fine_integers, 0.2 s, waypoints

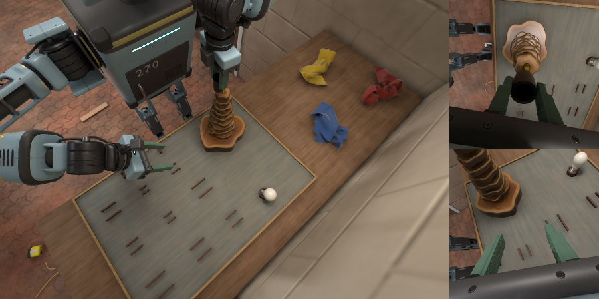R 423 -195 204, 17 69 -71, 97 -24 0, 62. L 387 44 335, 0 0 -100, 99 -15 0, 35. Base. Camera 706 -228 794, -29 29 -91, 64 76 4
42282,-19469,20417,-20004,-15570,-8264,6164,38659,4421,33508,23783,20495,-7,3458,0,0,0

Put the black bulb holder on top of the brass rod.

42312,-19418,20401,-20008,-15570,-8256,6164,39037,5802,32708,23786,20502,-20,0,-13,1,3
